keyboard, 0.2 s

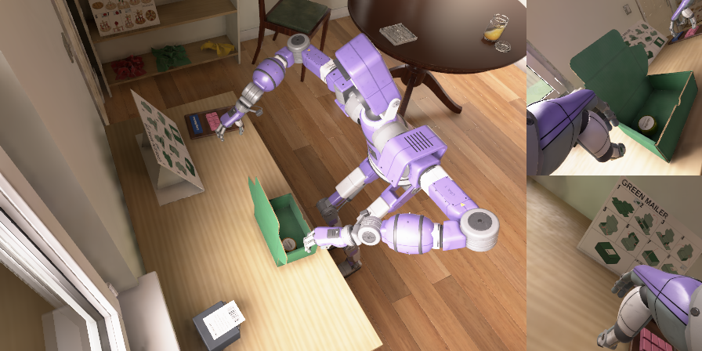R -103 1283 1175, 0 100 0, -93 0 -37, 71, tips 15 4 125, 23 90 125, 6 90 125, -10 40 66. L 217 1223 622, -21 98 3, 97 21 -14, 31, tips 15 -24 124, 21 -70 125, 4 -70 125, -13 -71 122. Base. Camera 1377, 2 80 60, 100 -3 0

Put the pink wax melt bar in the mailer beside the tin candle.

R> a23 f4 w42 L> x1
